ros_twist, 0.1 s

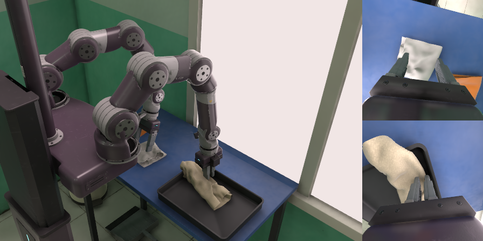R 417 -258 34, 8 0 -100, 98 -16 8, 13. L 343 40 53, -34 -1 -94, -2 100 0, 69. Base. Camera -444 -913 1041, 60 56 -58, 69 -72 1

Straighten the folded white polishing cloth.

right_twist: {linear: {x: -0.001, y: 0.001, z: -0.015}, angular: {x: 0.00, y: 0.00, z: 0.00}}
right_gripper: {position: 0.013}
left_twist: {linear: {x: 0.000, y: 0.000, z: 0.000}, angular: {x: 0.00, y: 0.00, z: 0.00}}
left_gripper: {position: 0.069}
cmd_vel: {linear: {x: 0.000, y: 0.000}, angular: {z: 0.00}}
